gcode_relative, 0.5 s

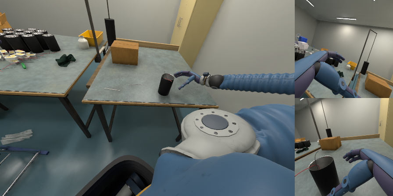R 316 -691 118, 64 52 -56, 70 -70 16, 116, tips 15 -27 139, 23 111 142, 6 111 142, -11 111 138. L 687 -11 401, 24 -92 -32, -93 -13 -33, 116, tips 15 27 139, 24 -111 142, 6 -111 142, -9 -32 71. Camera 118 -68 506, 41 -58 -70, -74 -66 12

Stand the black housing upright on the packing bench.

T1 G91 G1 X7.9 Y6.9 Z-7.4 A0.0 B0.0 C0.0 S115.2
T1 M100 (thumb) -0.1 8.9 3.7
T1 M100 (index) -0.5 -5.2 1.8
T1 M100 (middle) 0.0 -3.2 0.2
T1 M100 (ring) 0.0 -4.2 0.0
T2 G91 G1 X0.0 Y-0.1 Z0.0
